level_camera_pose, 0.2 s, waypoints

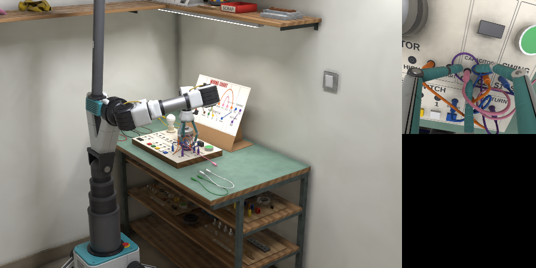R -79 1062 2758, 0 100 0, 34 0 -94, 26, tips 0 -20 200, 16 10 199, -17 10 199. Base. Camera 1935, 0 34 94, 100 0 0
R480766939500600500534500406026t500500500i500500500m500500500 B500500500

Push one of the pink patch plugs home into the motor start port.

R478765939500600500534499406032t500499500i504501501m496501501
